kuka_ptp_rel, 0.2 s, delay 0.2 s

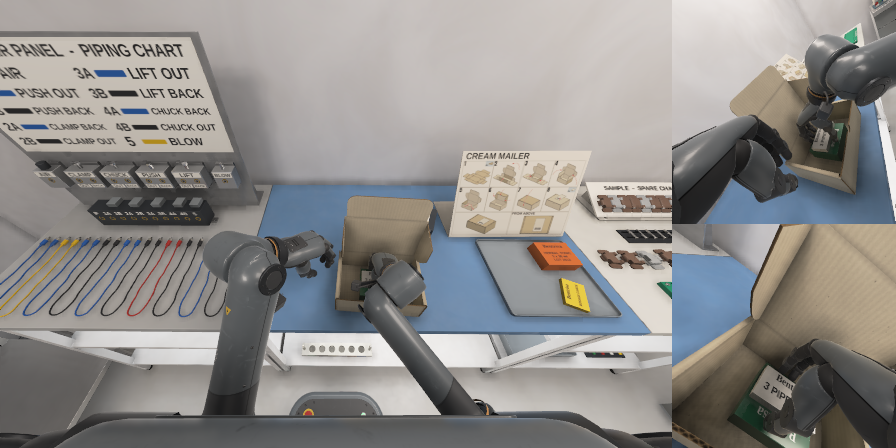R joints -10 17 -37 123 -16 -75 45, 444 -115 915, 2 4 -100, 100 -8 2, 59, tips 17 8 124, 27 84 125, 6 84 124, -16 85 121. L joints -11 -2 -29 144 13 -90 -21, 402 39 1053, 14 -16 -98, -64 74 -21, 21, tips 17 -28 124, 25 -65 125, 6 -66 125, -14 -66 121. Torso joints 763. Base. Head 0 49. Camera 128 0 1515, 66 0 -75, 0 -100 0

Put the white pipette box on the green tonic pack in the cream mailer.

R: PTP_REL {A1 0.67, A2 -0.34, A3 0.20, A4 2.38, A5 0.46, A6 -2.96, A7 -0.99}
R: GRIP(62.4)
R: SET_thumb({thumb_x -0.1, thumb_y 2.0, thumb_z 0.3})
L: GRIP(20.8)
